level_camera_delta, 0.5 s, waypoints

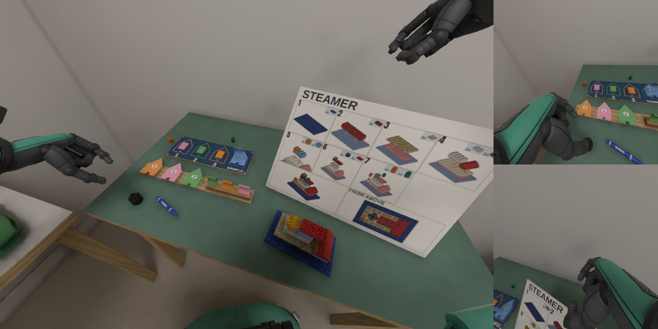R 289 84 377, -48 86 15, 29 0 96, 25, tips 16 19 106, 16 75 107, 6 43 74, -10 40 66, -22 39 60. L -322 291 253, 44 89 12, 29 -1 -96, 29, tips 15 -16 125, 15 -78 125, 6 -43 74, -10 -41 66, -21 -39 59. Base. Head -8 34. Camera 432, 2 73 69, 100 -3 0

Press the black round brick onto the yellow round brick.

R499500500500500500501t500500500i500500500m500500500r500500500l501500499 L490573503500547499500t500500500i500500500m500500499r500500499l500500500
